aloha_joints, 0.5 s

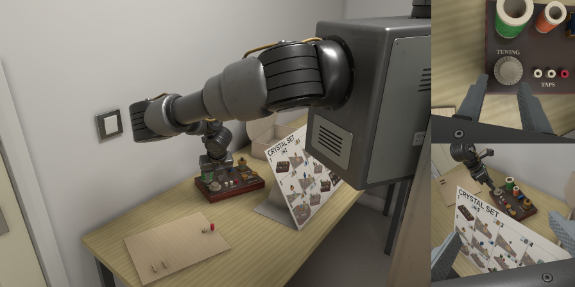R joints 53 52 -38 123 -64 5 -111, 494 -161 401, 25 80 -54, 97 -21 14, 110. L joints 62 40 -90 95 -53 -40 -51, 562 265 99, 41 -2 -91, -4 -100 0, 38. Torso joints 891. Base. Camera -420 532 709, 87 -25 -42, -29 -96 -3
[1.081, 0.700, -1.571, 1.665, -0.922, -0.696, -0.889, 0.35, 0.927, 0.904, -0.656, 2.142, -1.109, 0.081, -1.938, 1.00, 0.891, 0.000, 0.000, 0.000]

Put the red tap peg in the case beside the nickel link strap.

[0.987, 0.829, -1.603, 1.965, -1.055, -0.913, -0.460, 0.29, 0.928, 0.904, -0.656, 2.141, -1.110, 0.082, -1.938, 1.00, 0.890, 0.000, 0.000, 0.000]
